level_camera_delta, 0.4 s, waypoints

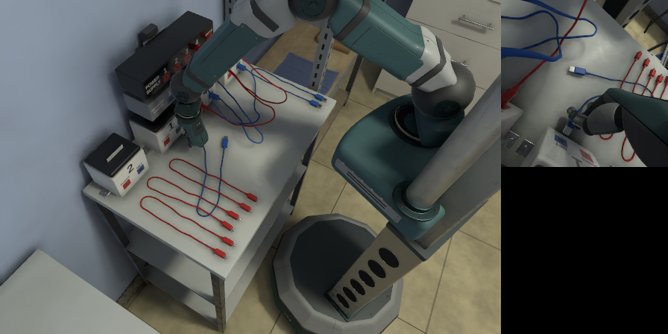R -151 806 648, -52 77 38, 59 64 -49, 0, tips 49 54 113, 21 46 120, 5 40 64. Base. Camera 841, 4 82 56, 100 -5 0

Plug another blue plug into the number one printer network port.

R493499505500499500500t487502503i500500500m500500500 B500500500
